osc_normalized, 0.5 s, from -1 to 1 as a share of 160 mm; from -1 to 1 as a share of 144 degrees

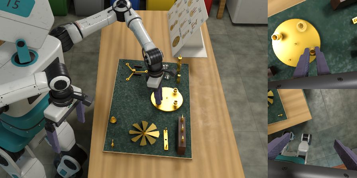R 395 -188 1198, 0 0 -100, 0 -100 0, 128. L 501 330 915, 16 3 -99, 16 -99 0, 17. Base. Camera 888 -716 2137, -31 62 -72, 88 47 2

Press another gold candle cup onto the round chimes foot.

[0.000, 0.000, 0.000, 0.000, 0.000, 0.000, -1.00, -0.001, 0.001, -0.001, 0.001, -0.001, 0.001, 1.00, 0.000, 0.000, 0.000]
